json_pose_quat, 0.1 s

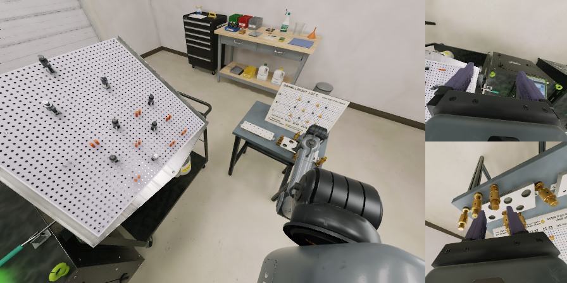R -21 -757 914, -11 -32 -94, 95 -32 0, 45. L 383 261 1338, 0 0 -100, 0 100 0, 94. Base. Head -60 52. Camera 198 -65 1611, 31 -53 -79, -86 -51 0
{"right": {"position": [-0.021, -0.757, 0.914], "rotation": [0.103, 0.800, 0.574, -0.140], "gripper": 0.045}, "left": {"position": [0.383, 0.261, 1.338], "rotation": [0.000, 0.000, -1.000, 0.000], "gripper": 0.094}, "base": [0.000, 0.000, 0.000], "head": [-1.040, 0.912]}

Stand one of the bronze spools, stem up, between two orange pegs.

{"right": {"position": [-0.022, -0.758, 0.890]}, "head": [-1.038, 0.912]}
